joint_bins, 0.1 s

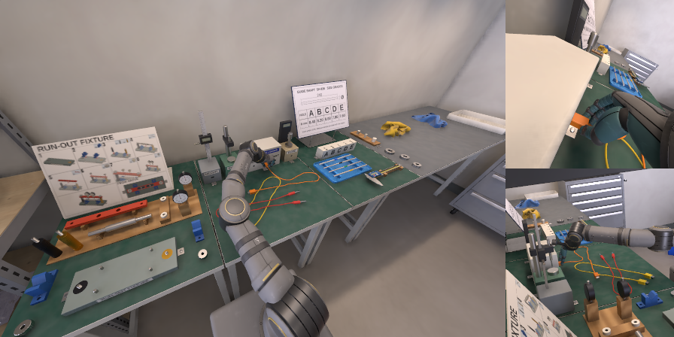R joints -18 80 -88 55 52 61 75, 635 -243 42, 34 -10 -93, -18 -98 4, 9, tips 12 33 103, 20 55 106, 4 52 104. Torso joints 430. Base. Camera 16 122 594, 71 -33 -63, -42 -91 0

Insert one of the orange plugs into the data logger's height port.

128 128 128 127 128 128 129 0 128 128 128 128 128 128 128 128 128 128 128 128 128
